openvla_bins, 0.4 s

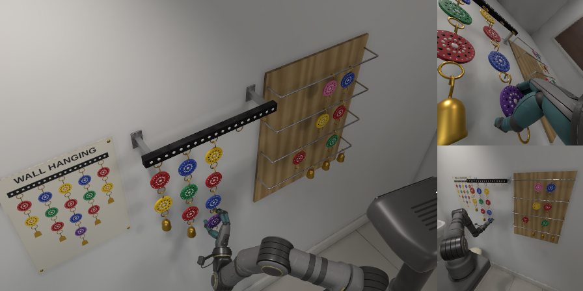R -24 241 1500, -53 -57 62, 65 -75 -14, 37, tips 13 12 104, 18 62 105, 3 61 105. Base. Camera 2167, 1 -72 -69

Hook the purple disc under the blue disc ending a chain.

126 132 135 128 128 128 69 128 128 128 128 128 128 128 128 128 128 128 128
